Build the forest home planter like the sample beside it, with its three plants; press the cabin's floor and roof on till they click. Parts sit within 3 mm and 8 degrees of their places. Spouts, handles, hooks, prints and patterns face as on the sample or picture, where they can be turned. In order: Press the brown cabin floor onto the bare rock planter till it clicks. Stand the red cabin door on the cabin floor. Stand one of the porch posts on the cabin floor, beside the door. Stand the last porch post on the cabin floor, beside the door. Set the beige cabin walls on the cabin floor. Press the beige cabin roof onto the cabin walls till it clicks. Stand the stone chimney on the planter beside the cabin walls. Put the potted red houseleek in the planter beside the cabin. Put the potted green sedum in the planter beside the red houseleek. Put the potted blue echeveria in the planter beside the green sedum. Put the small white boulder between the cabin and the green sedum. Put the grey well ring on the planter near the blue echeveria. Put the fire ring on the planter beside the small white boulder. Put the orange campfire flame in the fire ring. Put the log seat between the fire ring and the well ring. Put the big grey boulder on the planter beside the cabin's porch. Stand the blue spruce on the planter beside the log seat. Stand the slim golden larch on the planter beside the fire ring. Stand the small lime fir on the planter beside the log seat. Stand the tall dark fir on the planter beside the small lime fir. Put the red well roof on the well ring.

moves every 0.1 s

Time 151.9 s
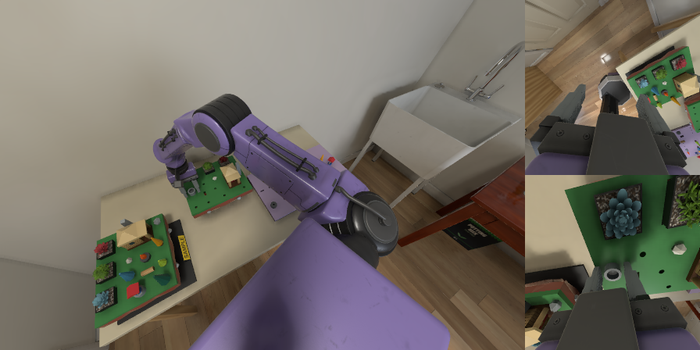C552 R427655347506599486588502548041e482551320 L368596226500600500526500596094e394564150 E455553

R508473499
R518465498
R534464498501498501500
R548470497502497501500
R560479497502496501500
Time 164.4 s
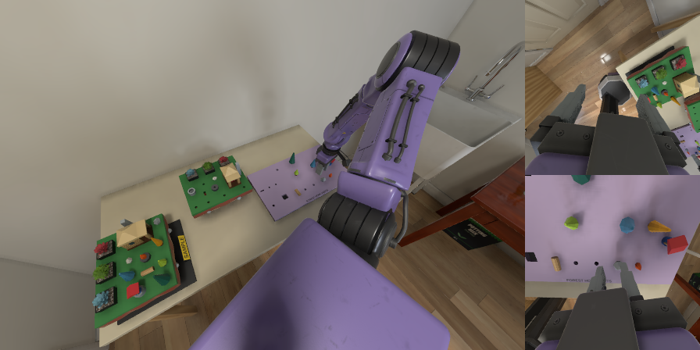C552 R570661379500600500575500567029e566533335 L368596226500600500526500596094e394564150 E455553

R547516511e512521508
R538513508e507517507
R525507506e504511505
R516504504e501507503
R507502502e500503502
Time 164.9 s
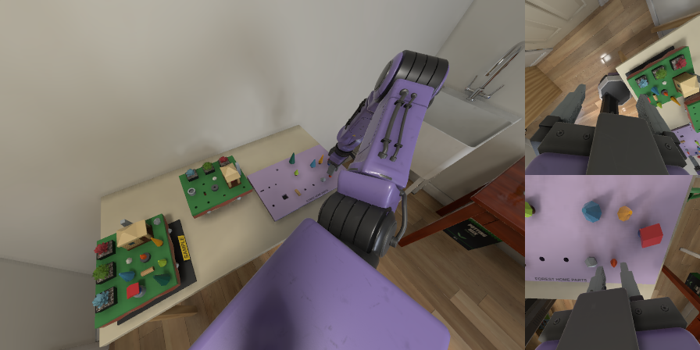C552 R584665382500600500574500567029e569540338 L368596226500600500526500596094e394564150 E455553

Re499501501
R500500500
hold
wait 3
R500504500
R501510500500501500500
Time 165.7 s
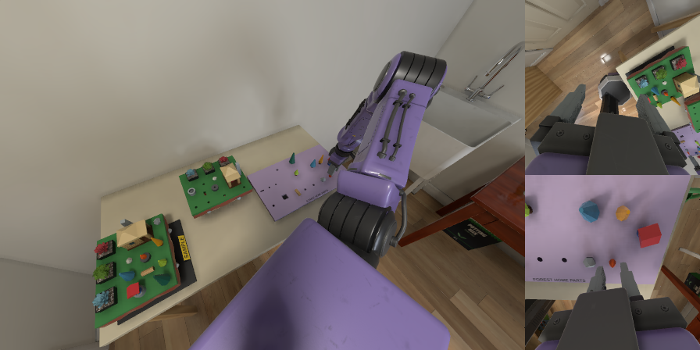C552 R584666382500600500574500567029e569540338 L368597226500600500526500596094e394564150 E455553

R501518500
R501522499500502501500
R500520500
R500516500
hold
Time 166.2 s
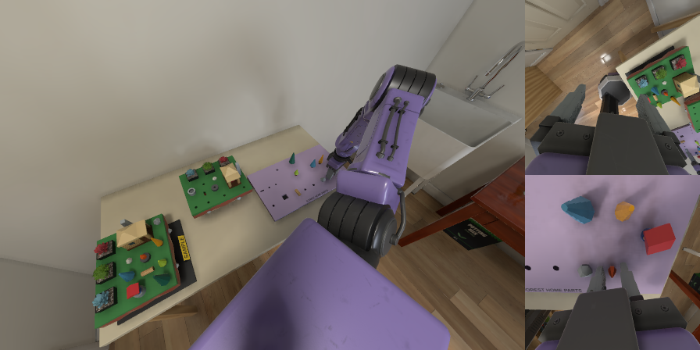C552 R585674382499600500576501565029e571547340 L368596226500600500526500596094e394564150 E455553

R500503500
hold
R500500499500500500471
hold
hold
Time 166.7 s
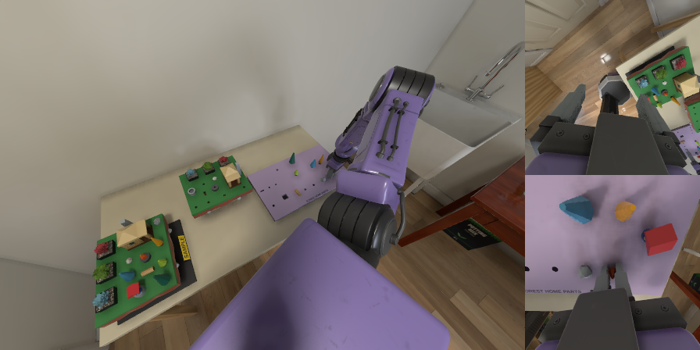C552 R585675382499600500576500565013e571548341 L368597226500600500526500596094e394564150 E455553

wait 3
R500495500
R499489500
R494480499
R486474497
R472469493
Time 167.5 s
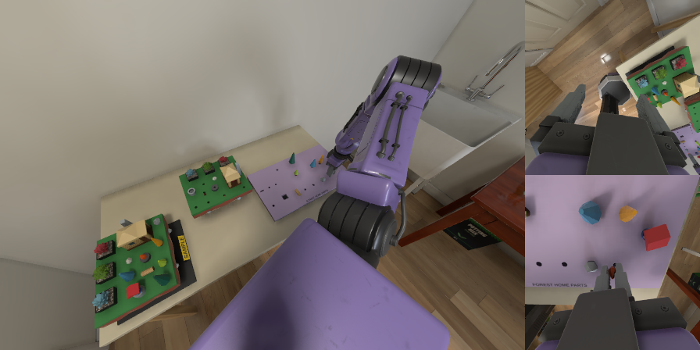C552 R582668381500600500576500565013e569543339 L368596226500600500526500596094e394564150 E455553

R458467491
R447468488
R441470487
R439472486500499500500
R439474486
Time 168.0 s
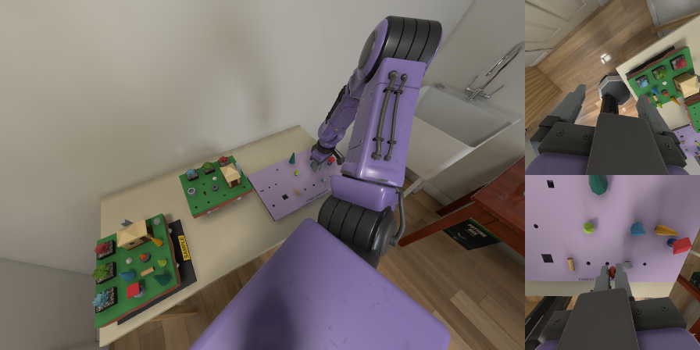C552 R559654376500600501575499566013e555528335 L368597226500600500526500596094e394564150 E455553

R439476486
R438477486
R437478486
R437479486
R437480486
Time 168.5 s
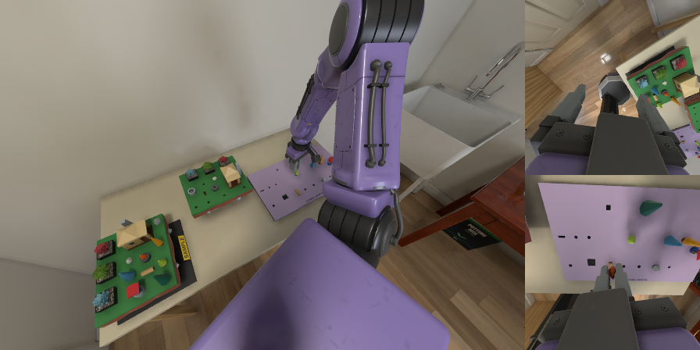C552 R532644370500600501575499566013e537518328 L368597226500600500526500596094e394564150 E455553

R437481486
R436482486
R436483486
R436485486
R436486486
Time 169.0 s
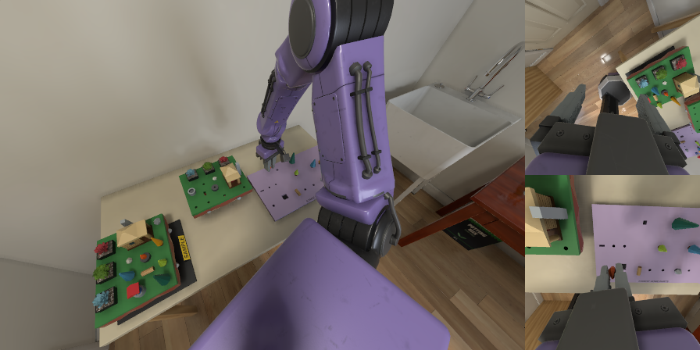C552 R504637364501600501575499566013e521513319 L368597226500600500526500596094e394564150 E455553

R435488486
R434489486
R434491486
R434494486
R434498486
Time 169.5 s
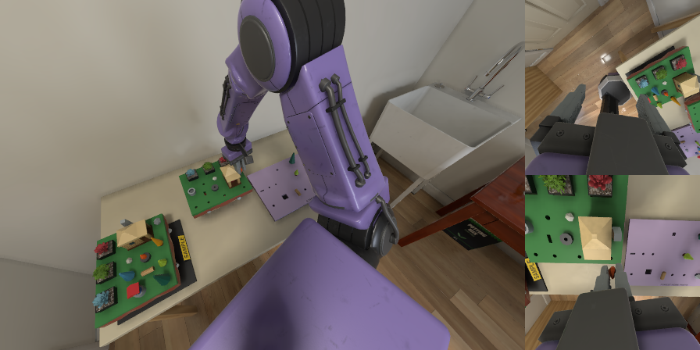C552 R476633358501600501575499566013e507515311 L368597226500600500526500596094e394564150 E455553

R435503486500499501500
R439512487
R445520489
R460526492
R474527495
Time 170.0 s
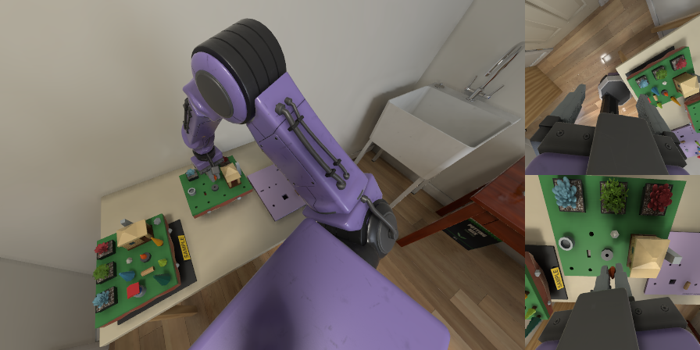C552 R453639353500600500575499567013e493524309 L368597226500600500526500596094e395564150 E455553

R488523498
R496516500
R499508501
R501503500500500500500
hold
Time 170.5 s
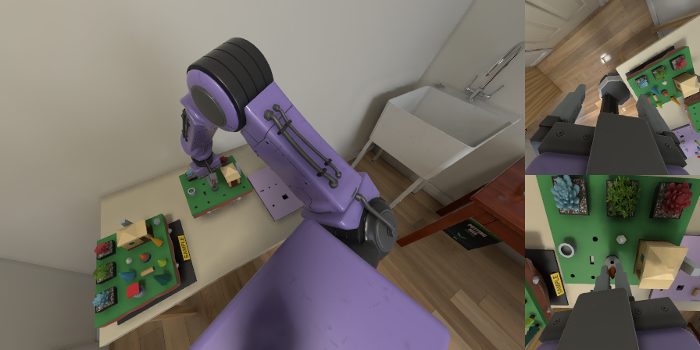C552 R450645353500600501575500567013e489529311 L368597226500600500526500596094e394564150 E455553

hold
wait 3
R500504500
R500509500
R499515501
R499517501
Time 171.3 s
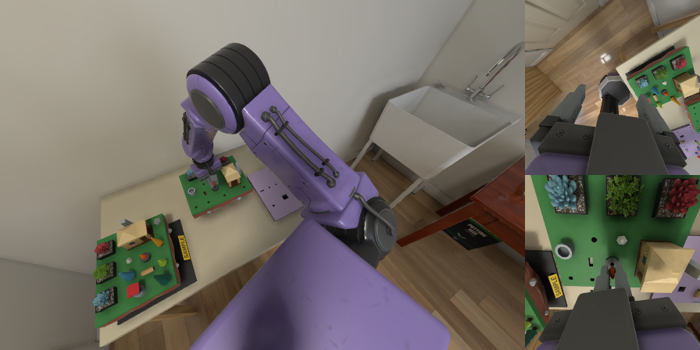C552 R450649353500600500575500566013e488531312 L368597226500600500526500596094e394564150 E455553

R500516501
R500513500
R500510500
R500511500e495508500
R500509501e496506499
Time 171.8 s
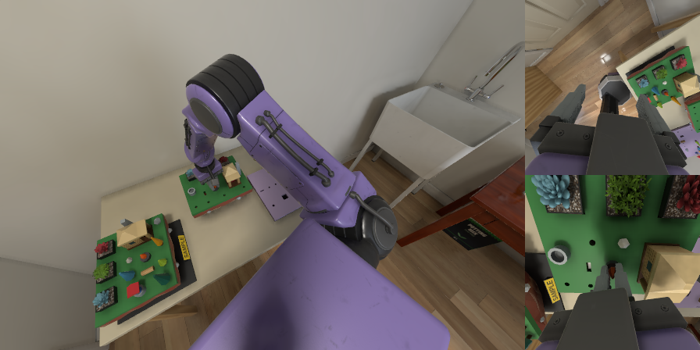C552 R449653353500600500575500567013e486534314 L368596226500600500526500596094e394564150 E455553

R500505501
hold
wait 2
R500502501
R500500501500500500513
hold
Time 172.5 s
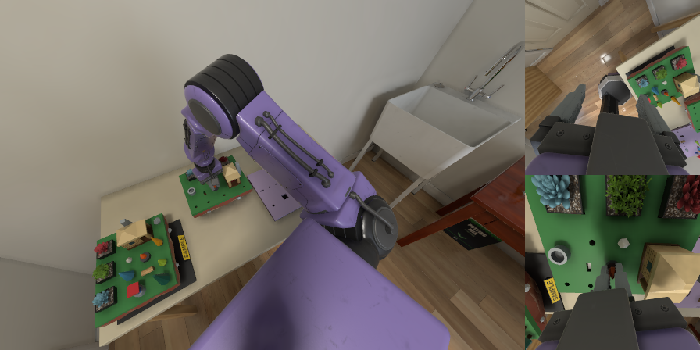C552 R450653353500600500575500567018e486534313 L368596226500600500526500596094e394564150 E455553

hold
hold
hold
hold
hold
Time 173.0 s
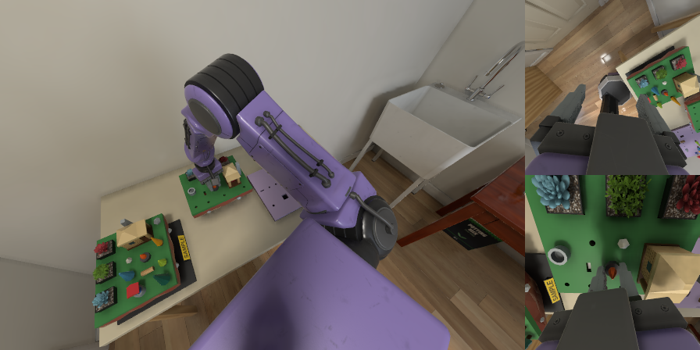C552 R450653353500600501575500567026e486534313 L368596226500600500526500596094e394564150 E455553

hold
R500493500
R501484500
R501469499
R504460500
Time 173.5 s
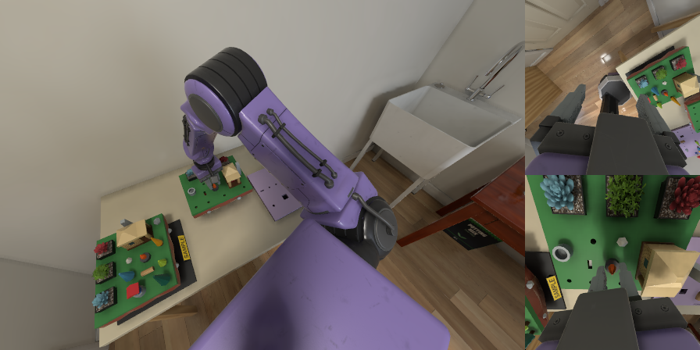C552 R450648353500600501575500567026e488531311 L368596226500600500526500596094e394564150 E455553

R517460501500501500500
R534469502499502500500
R551484503499503499500
R561496504499504500500
R567506504500505499500
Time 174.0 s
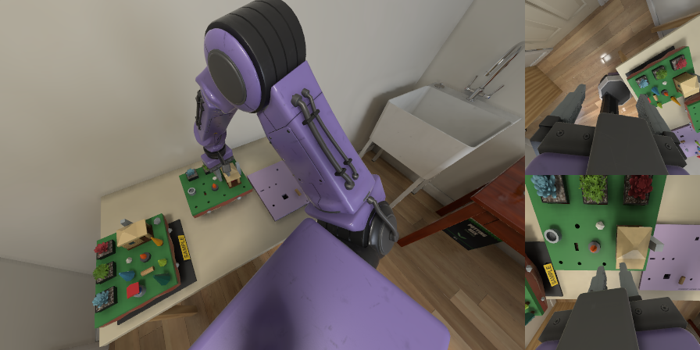C552 R465636354500600500577500564026e499519309 L368596226500600500526500596094e394564150 E455553

R568512504500506500500
R567516503500506499500
R566518504500505499500
R565520504500505499500
R564522504500505500500
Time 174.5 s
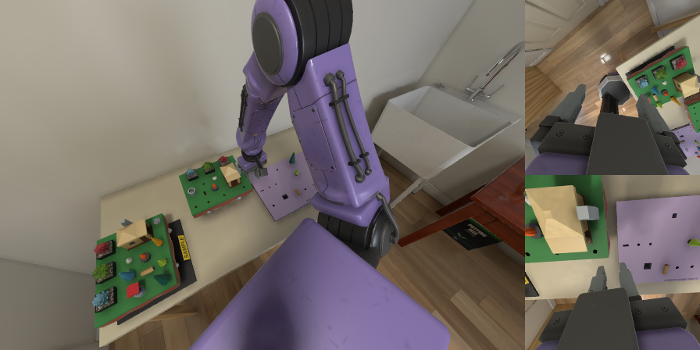C552 R494643355500600500582500558026e511516316 L368596226500600500526500596094e394564150 E455553

R564524504500505500500
R564526504500505499503
R563527504500505499500
R562529503500505499500
R559530504500505500500
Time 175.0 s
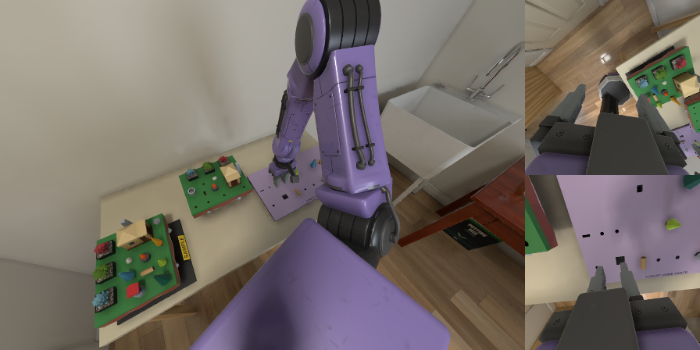C552 R518653356500600500585500552029e526520329 L368596226500600500526500596094e394564150 E455553

R555531503
R545529503501502499500
R534525502501501499500
R521519501
R511512501
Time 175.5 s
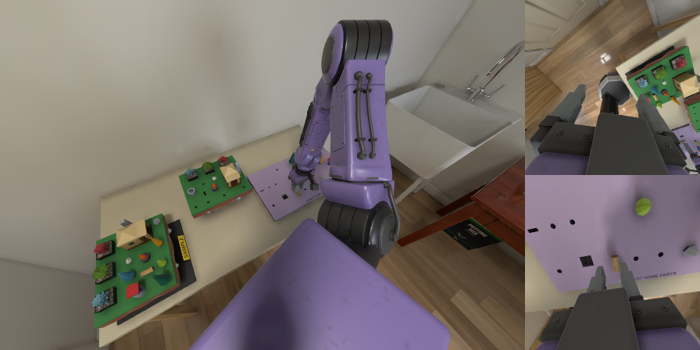C552 R540666357500600500587500549029e539529339 L368596226500600500526500596094e394564150 E455553

R505507500
hold
hold
hold
hold
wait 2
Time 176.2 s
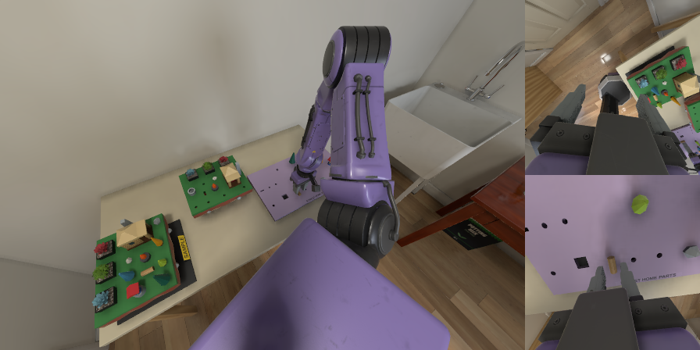C552 R541668358500600500587500548029e540531340 L368596226500600500526500596094e394564150 E455553

R500506500
R500513501500501500500
R500518500
R500517501
R500511500
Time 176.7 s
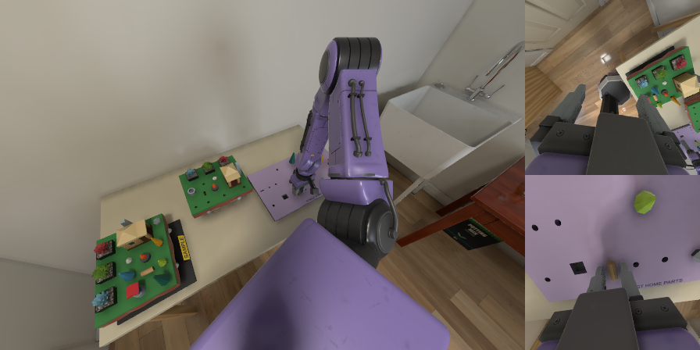C552 R541674358500600500588500548029e540535343 L368596226500600500526500596094e394564150 E455553

hold
hold
hold
R500500499500500500471
R500500500
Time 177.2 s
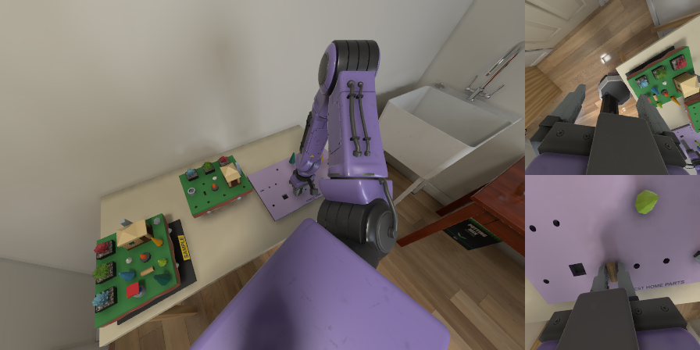C552 R541674358500600500588500548014e541537344 L368596226500600500526500596094e394564150 E455553

hold
hold
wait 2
R500495500
R500488500
R500475500
